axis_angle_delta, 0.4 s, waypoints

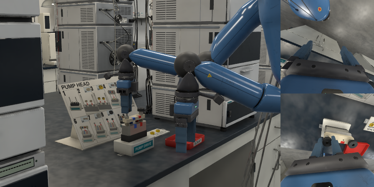R 597 -52 183, 0 0 -100, 7 -100 0, 29. L 264 287 182, 0 0 -100, 0 100 0, 94. Base. Camera 16 1274 506, 36 -92 -18, -93 -37 0

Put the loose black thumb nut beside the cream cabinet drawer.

right position: -2.9 3.9 1.0; rotation: 0.00 0.00 -1.00 28.0; gripper: 0.0
left position: 0.0 0.0 0.0
